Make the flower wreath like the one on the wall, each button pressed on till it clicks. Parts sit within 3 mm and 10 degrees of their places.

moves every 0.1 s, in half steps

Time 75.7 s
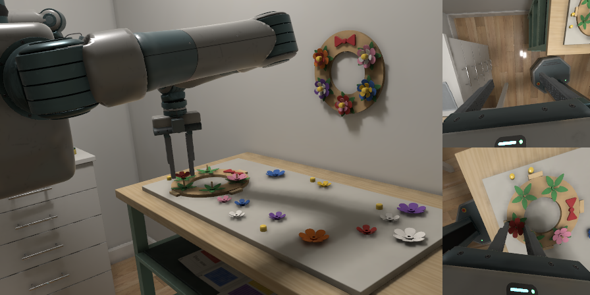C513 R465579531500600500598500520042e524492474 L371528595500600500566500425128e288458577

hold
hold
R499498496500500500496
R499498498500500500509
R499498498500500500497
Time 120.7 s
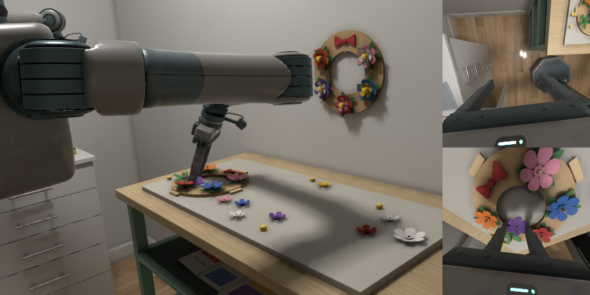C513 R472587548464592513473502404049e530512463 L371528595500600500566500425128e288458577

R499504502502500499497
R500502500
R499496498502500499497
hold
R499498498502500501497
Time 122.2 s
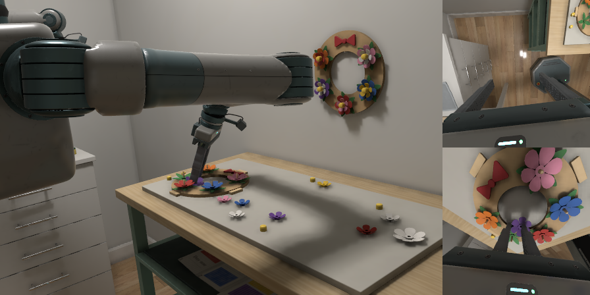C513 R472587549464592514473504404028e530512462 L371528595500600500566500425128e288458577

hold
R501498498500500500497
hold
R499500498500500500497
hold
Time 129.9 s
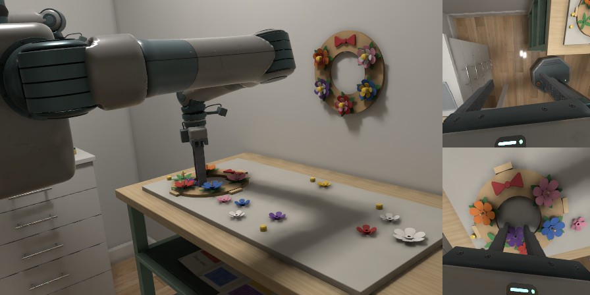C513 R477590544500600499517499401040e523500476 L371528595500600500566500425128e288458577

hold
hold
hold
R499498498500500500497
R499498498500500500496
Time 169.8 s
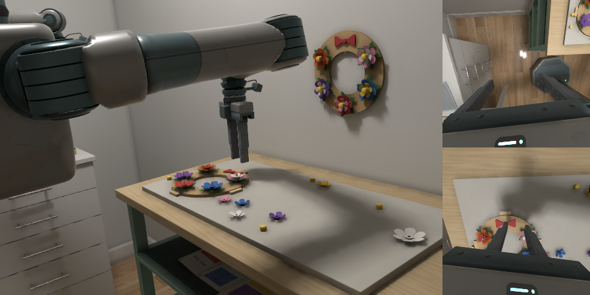C513 R510576548500600501543501410046e529494465 L371528595500600500566500425128e288458577

R629498412498486499500e542500410
R629498412500486500500e538500411
R629498412500486500500e533502412
R629500414500486500500
R629498414501486498500
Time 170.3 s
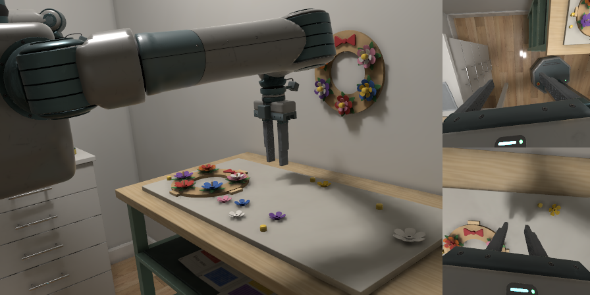C513 R535576531499600500552501414046e537494447 L371528595500600500566500425128e288458577

R626500415501486498500
R619512419501486498500
R606528428500486500500
R576542448
R547546468
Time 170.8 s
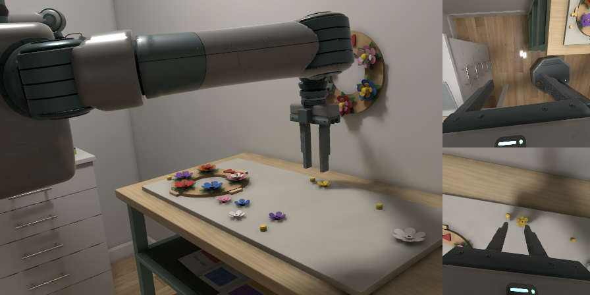C513 R557579517499600500559501419046e541497434 L371528595500600500566500425128e288458577

R521534486
hold
hold
R499500496
hold
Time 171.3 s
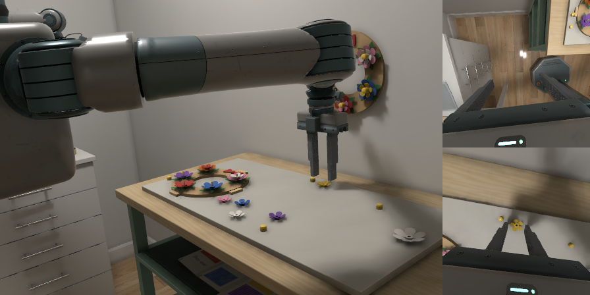C513 R560584515500600500560500420046e541500433 L371528595500600500566500425128e288458577

hold
R499510498
R499520496
R499528496
R499530496
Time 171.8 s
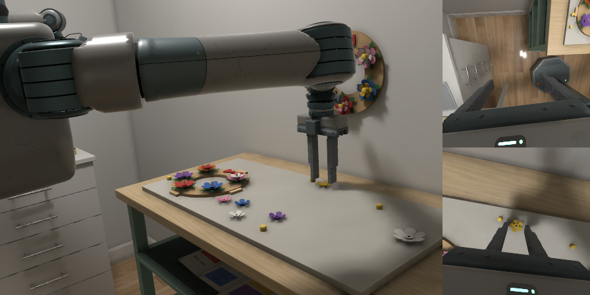C513 R560586515500600500560500420046e541501433 L371528595500600500566500425128e288458577

hold
hold
R499502498
R499500498500500500497
hold
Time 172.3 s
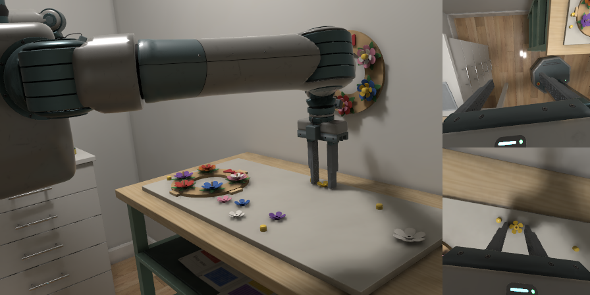C513 R560589515500600500560500420043e541503434 L371528595500600500566500425128e288458577

R501500498500500500497
hold
R501500498500500500497
hold
R499498498500500500497
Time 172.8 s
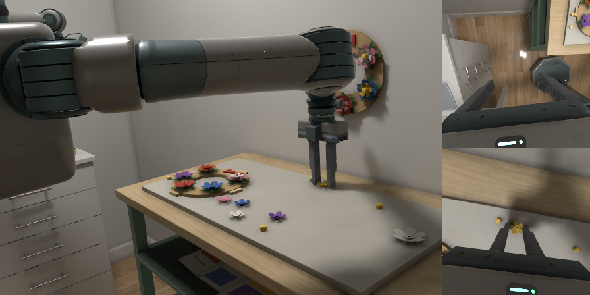C513 R560589515500600500560500420037e541503434 L371528595500600500566500425128e288458577

hold
hold
R499498498501500498497
hold
hold
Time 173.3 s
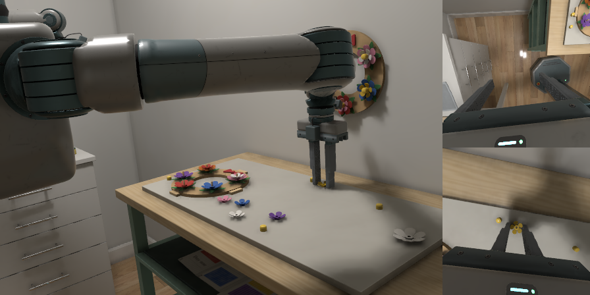C513 R560589515500600500560500420033e541503434 L371528595500600500566500425128e288458577

R501498498500500500497
hold
hold
hold
R499482498500500500497
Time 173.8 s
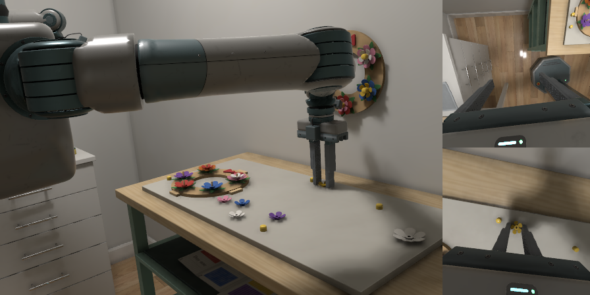C513 R560589515500600500560500420031e541503434 L371528595500600500566500425128e288458577

R497464497500500500496
R482434499500500500509e501460496 Le503500503
R462418501500500500497
R425424504
R393446507
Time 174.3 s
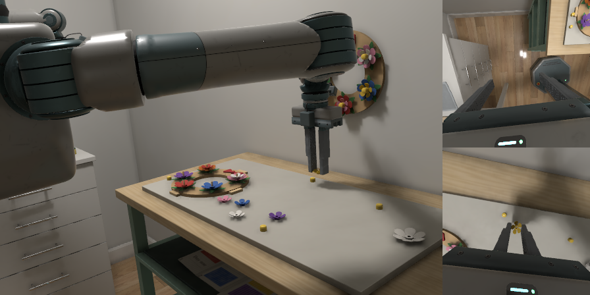C513 R555578515500600500560500420028e541496432 L371528595500600500566500425128e288458577

R367472510
R356488513
R352494513
R350498513e493492538
R350498511e490492545
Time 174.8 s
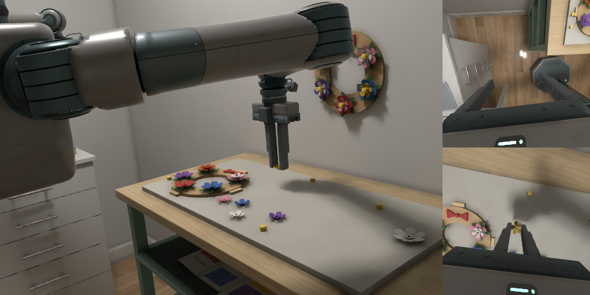C513 R528575518501600500560499420027e540493435 L371528595500600500566500425128e288458577

R350498511e489492549
R350500511e484492560
R352500511
R359504509
R370506508
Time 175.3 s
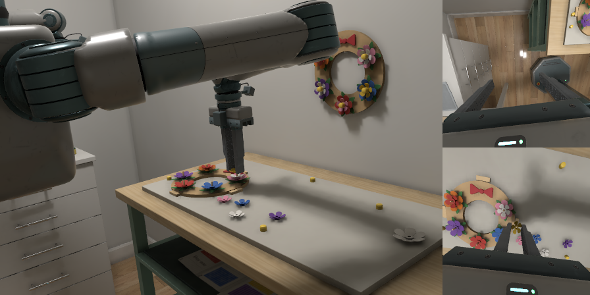C513 R499575521501600500560499420027e537491446 L371528595500600500566500425128e288459576

R398514506
R428522503
R460520500
hold
hold
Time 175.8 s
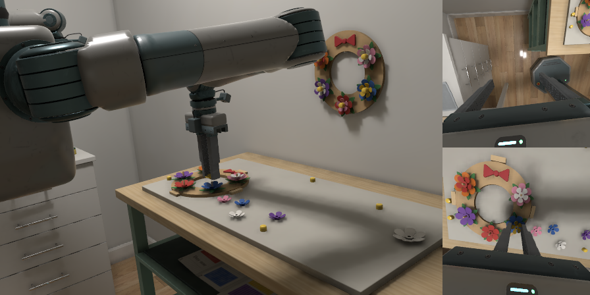C513 R485579522500600500560499420027e534493455 L371528595500600500566500425128e288459576

hold
hold
R498500499
R498504499
R498508499
R501512498
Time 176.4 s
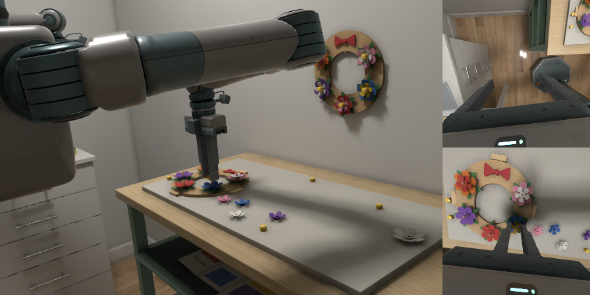C513 R485579522500600500560500420027e534493455 L371528595500600500566500425128e288459576

R501512498
R501512498
hold
hold
hold
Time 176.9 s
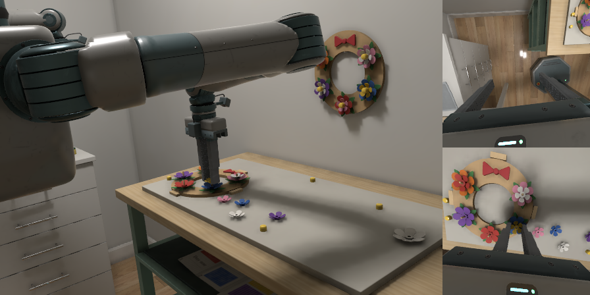C513 R485582522500600500560500420030e534495456 L371528595500600500566500425128e288459576

hold
R499498496500500500497
hold
R501498496500500500497
hold
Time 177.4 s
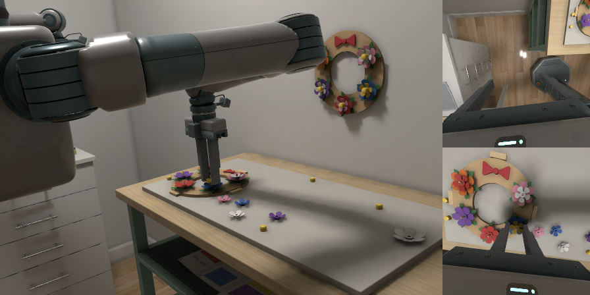C513 R485582522500600500560500420036e534495456 L371528595500600500566500425128e288459576

hold
R499498498502500501509
hold
hold
hold
R501504498
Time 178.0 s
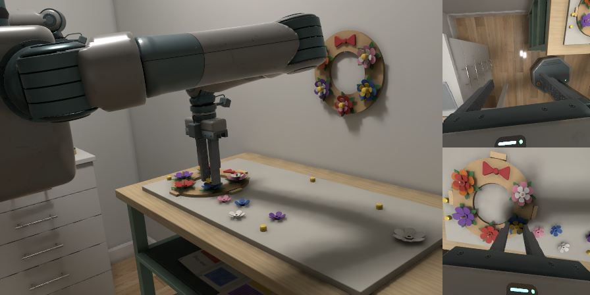C513 R485582522500600500560500420037e534495455 L371528595500600500566500425128e288459576

R501510498
hold
R499506498500500500510
R499500498500500500509
hold
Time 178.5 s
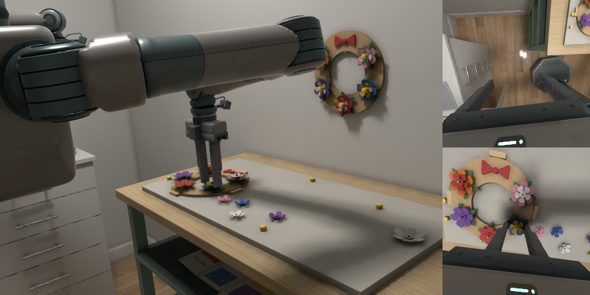C513 R485583522500600500560500420046e534496455 L371528595500600500566500425128e288459576

hold
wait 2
R501482496
R503468489500498500500
R516456461500486500500
R528460429500474500500
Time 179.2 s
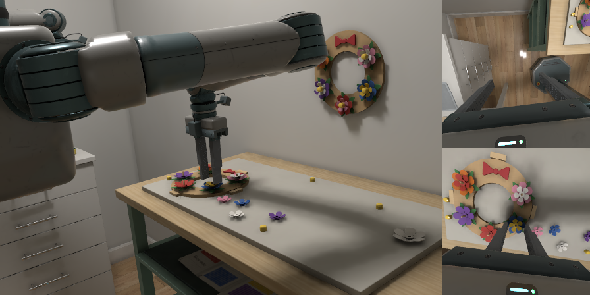C513 R485580521500600500561500421046e535494454 L371528595500600500566500425128e288459576

R539484407500462500500
R540512402500460500500e527504404
R530536421500464500500
R518544449500474500500
R508534475
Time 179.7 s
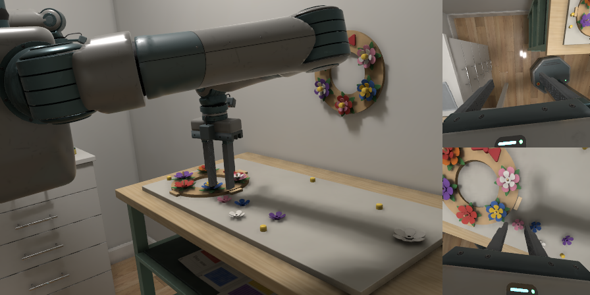C513 R492581505500600501578501438046e540494437 L371528595500600500566500425128e288459576

hold
hold
hold
hold
R501510498
R501520498500502500500
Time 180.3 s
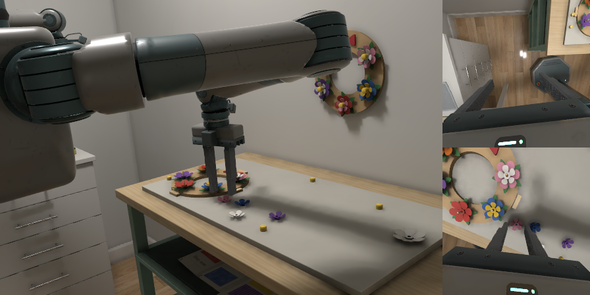C513 R493584504500600500580500440046e540496436 L371528595500600500566500425128e288459576

R501530498500504500500
R501530498
R501522498
hold
hold
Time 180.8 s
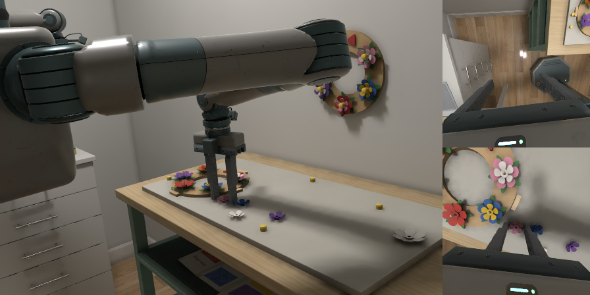C513 R493589504500600500579500438046e540500437 L371528595500600500566500425128e288459576

R499500498500500500497
R499500498500500500496
R499500498500500500497
hold
R501500498500500500497
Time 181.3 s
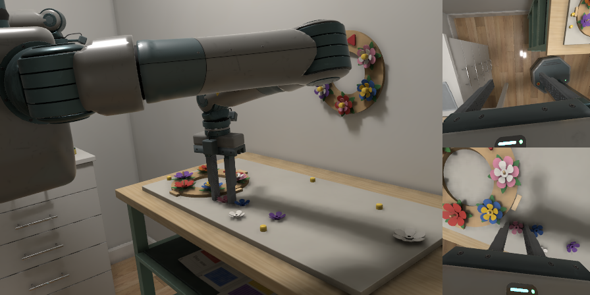C513 R493589504500600500579500438040e540500437 L371528595500600500566500425128e288459576

hold
R501498498500500500497
hold
hold
R499498498500500500497
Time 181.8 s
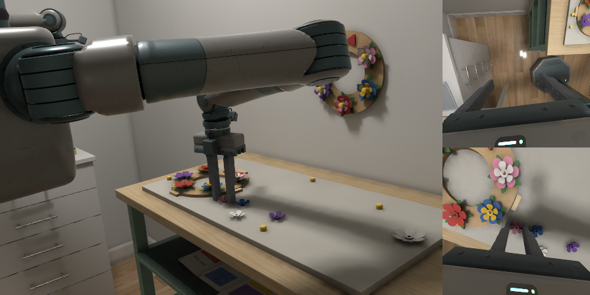C513 R493589504500600500579500438035e540500437 L371528595500600500566500425128e288459576

hold
hold
R499500496500500500497
hold
hold
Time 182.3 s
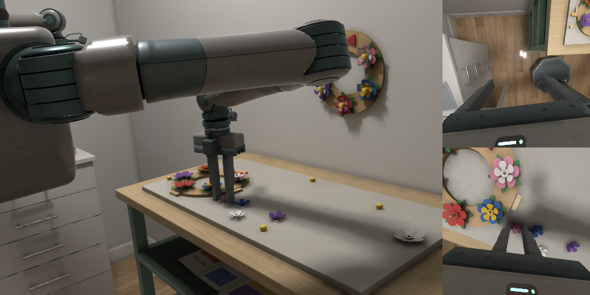C513 R493589504500600500579500438030e540500437 L371528595500600500566500425128e288459576

R501500498500500500497
hold
R501496498
R501484498
R498466499500500500497
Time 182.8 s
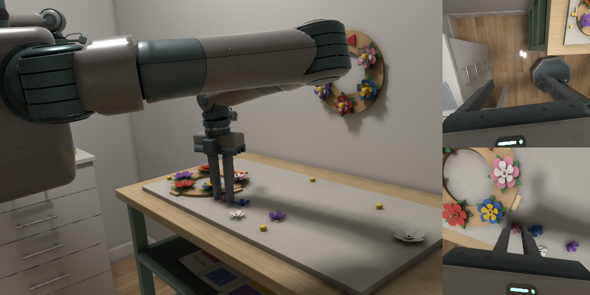C513 R493588504500600500579500438028e540500437 L371528595500600500566500425128e288459576

R489438509502500501496
R475418522502500501509e492446525
R451424546500500500497e480448567
R427444570
R409472587
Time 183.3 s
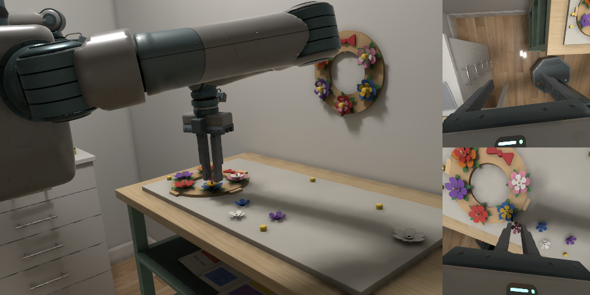C513 R485576512500600500579500438026e538491445 L371528595500600500566500425128e288459576

R400486595500500500496
R402498594500500500509
R409506585502500501509e441510618
R430516566e452512590
R451522544
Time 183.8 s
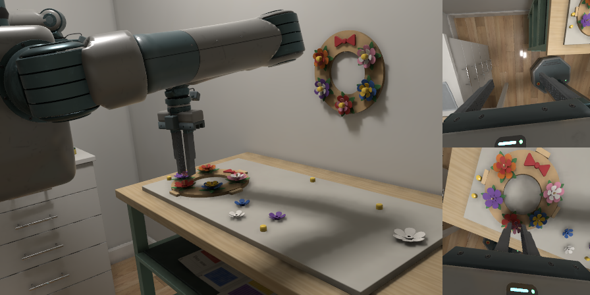C513 R468577529500600499579499438025e527492469 L371528595500600500566500425128e288459576

R474520523
hold
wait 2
R499498498
hold
hold
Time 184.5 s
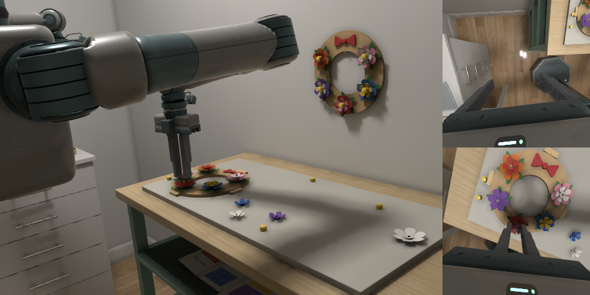C513 R465579531500600500579500438025e525493473 L371528595500600500566500425128e288459576

R499500498
R499504498
R499508498
R501510498
R501512498
R501510496
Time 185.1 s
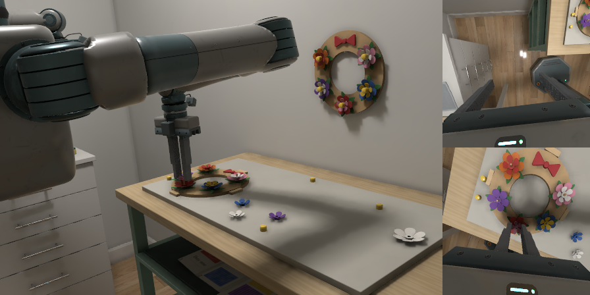C513 R465581531500600500579500438025e525494473 L371528595500600500566500425128e288459576

R501508496
hold
R499504498500500500509
R499502498500500500509
R499498498500500500509
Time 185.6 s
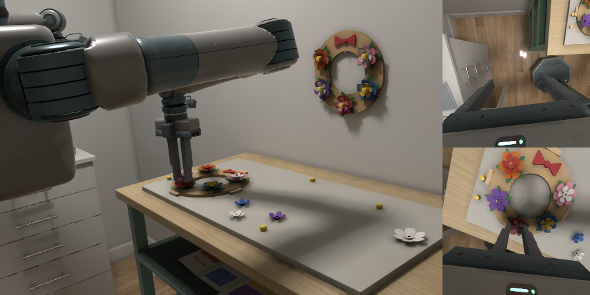C513 R465582531500600500579500438032e525495473 L371528595500600500566500425128e288459576

R499498496500500500509
R501498496500500500509
hold
R501498498500500500509
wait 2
R499504498
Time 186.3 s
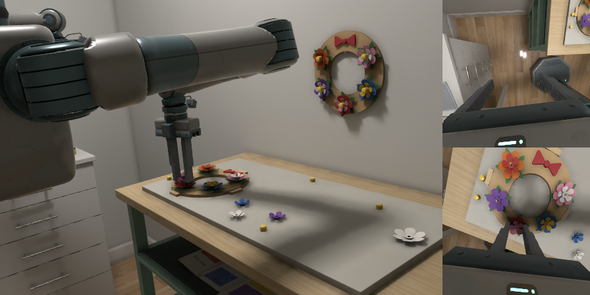C513 R465582531500600500579500438036e525495473 L371528595500600500566500425128e288459576

R499510498500500500509
hold
R501506498502500501510
hold
hold
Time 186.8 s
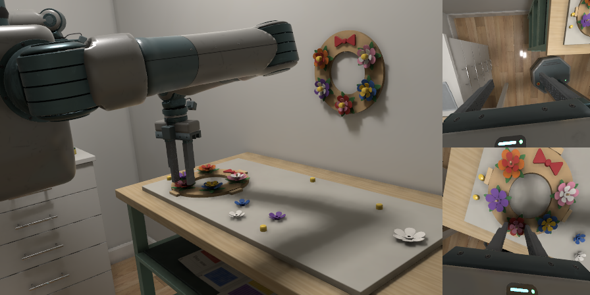C513 R465583531500600500579500438046e525496473 L371528595500600500566500425128e288459576

hold
hold
R499482496
R503468490
R519456466
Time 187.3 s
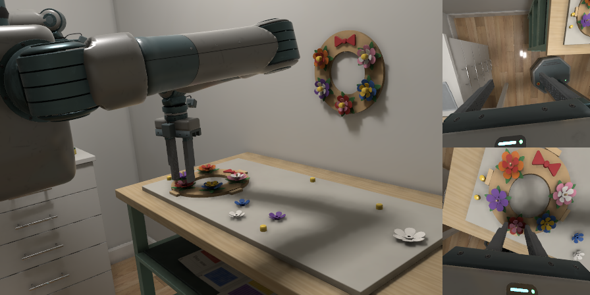C513 R466581531500600500579501438046e525495473 L371528595500600500566500425128e288459576

R536456436500502500500
R555468408500504500500
R567480389500506500500
R575492378498508499500e553490374
R576498375498508499500e550492363
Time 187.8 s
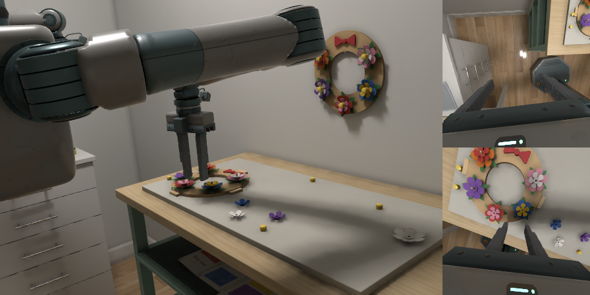C513 R477576513500600501577501436046e534491455 L371528595500600500566500425128e288459576

R576498375498508499500e544492355
R574498374e538498347
R576498375500506500500e527500343
R573502376500506500500e520504339
R568516385498508499500
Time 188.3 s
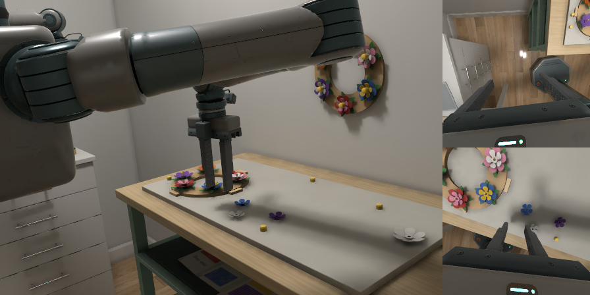C513 R492576489500600501574501432046e542491425 L371528595500600500566500425128e288459576

R559530401498506499500
R541542429
R525546458
R510534480500502500500
hold
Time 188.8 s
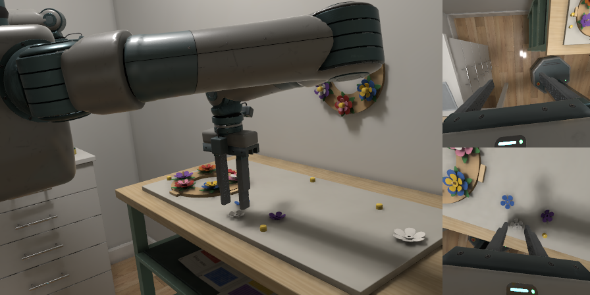C513 R499583478499600500572501431046e542496407 L371528595500600500566500425128e288459577

hold
hold
hold
R499510498
R501520498
R501530498
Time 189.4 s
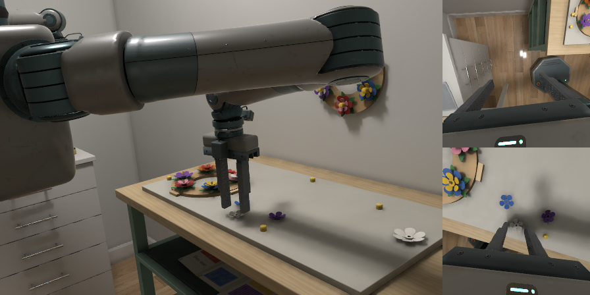C513 R499586478500600500572500430046e542497407 L371528595500600500566500425128e288459577

R501530498500502500500
R499522498
hold
hold
R499500498501500498497
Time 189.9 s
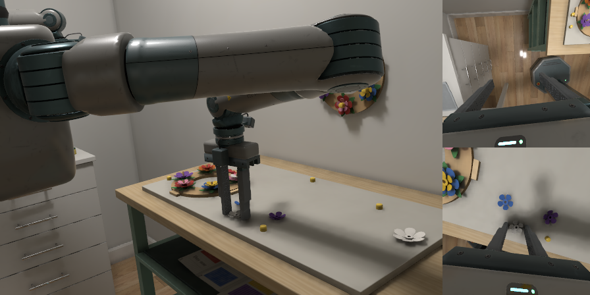C513 R499589477500600500571500430046e542500407 L371528595500600500566500425128e288459577

R501500498500500500496
hold
R500500500500500500497
hold
R498498499500500500497
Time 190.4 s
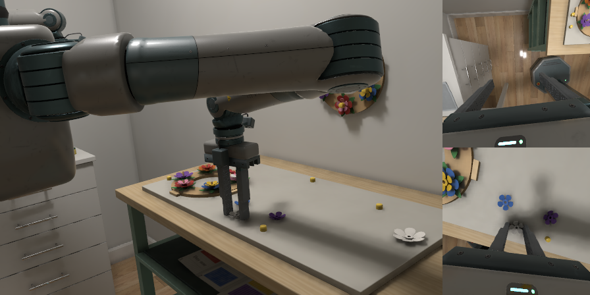C513 R499589478500600500571500430037e542500408 L371528595500600500566500425128e288459577

R499498498
hold
R501500498500500500497
hold
hold
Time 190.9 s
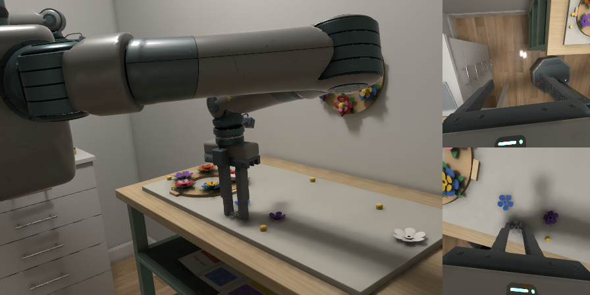C513 R499589478500600500571500430034e542500408 L371528595500600500566500425128e288459577

hold
R499498498501500498497
R499498498500500500496
hold
hold
hold
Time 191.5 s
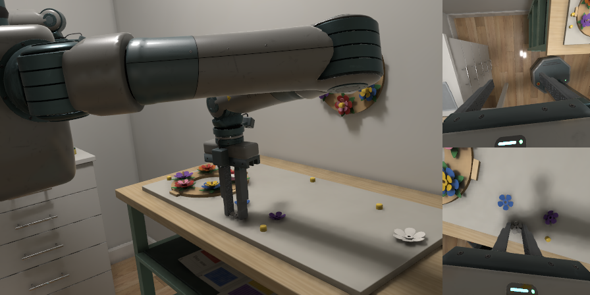C513 R499589478500600500571500430031e542500408 L371528595500600500566500425128e288459577

R501484498501500498497
R498466499501500498496e499476502
R493438510500500500509e500456513
R485420529500500500497e501446530
R471424560e498450575
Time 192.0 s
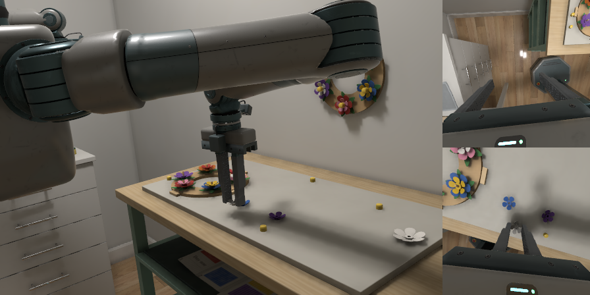C513 R498580480500600500571500430029e542495409 L371528595500600500566500425128e288459576

R456446589e497464612
R445470613500500500496e489476645
R439484624500500500509
R438494628502500501497
R438496628502500501509
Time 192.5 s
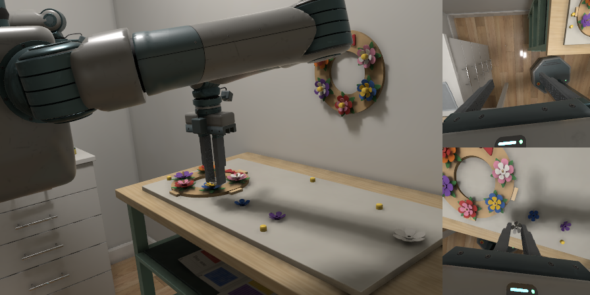C513 R487575502500600499571499430027e540490435 L371528596500600500566500425128e288459576

R438498628
R438498628e454502637
R438500628
R438500629
R438500629
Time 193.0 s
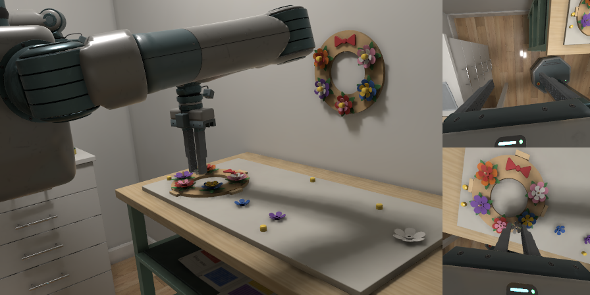C513 R475575528500600499571499430027e531490462 L371528595500600500566500425128e288459576

R438498628
R440502622
R445508611
R457516585
R472522558
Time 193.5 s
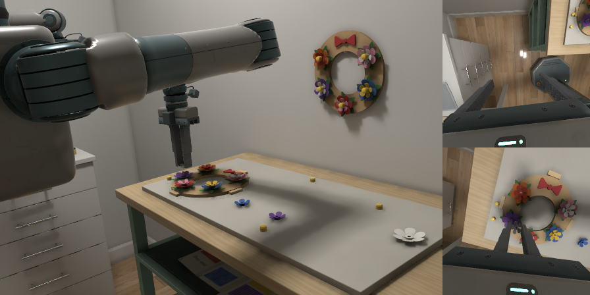C513 R465577550500600499571499430027e517494483 L371528596500600500566500425128e288459576

R485518529
R495510511
hold
hold
hold
R499502498
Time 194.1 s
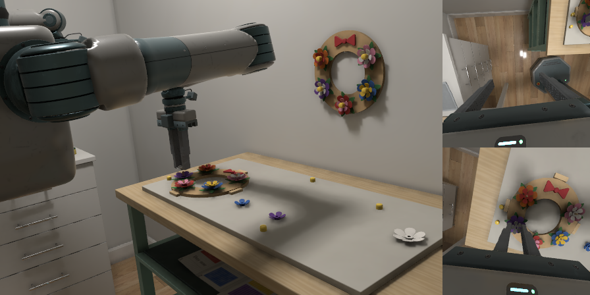C513 R463579553500600500571500430027e515496486 L371528595500600500566500425128e288459576

R499504498
R501508498
R501510498
R501512498
R499510498
